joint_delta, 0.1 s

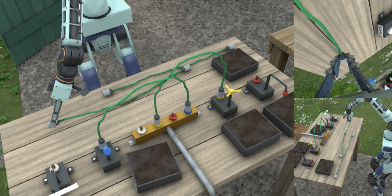R joints 17 48 -11 89 -35 33 -65, 553 -374 70, 6 -51 -86, 93 -28 24, 23. Torso joints 361. Base. Camera 1409 -306 900, -66 25 -71, 43 90 -9

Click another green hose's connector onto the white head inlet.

R555500548456560513482479
